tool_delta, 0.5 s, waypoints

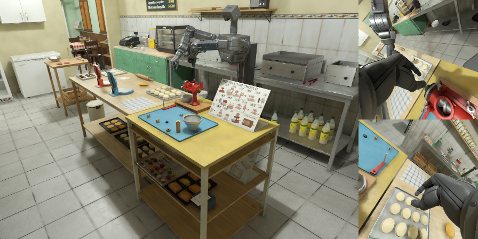R -53 485 2155, 0 100 -1, -88 0 -48, 5, tips 13 27 105, 13 52 105, 6 37 62, -8 34 55, -18 33 50. L 105 426 1971, 0 100 0, 28 0 -96, 7, tips 12 -26 104, 13 -53 105, 5 -37 62, -8 -34 55, -18 -33 50. Base. Camera 765, -1 42 91, 100 3 0

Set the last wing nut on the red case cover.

R497500500500500500501t500500500i500500500m500500500r500500501l500500500 L499497500500500500501t500501500i500500500m500501500l500500500 B489526548
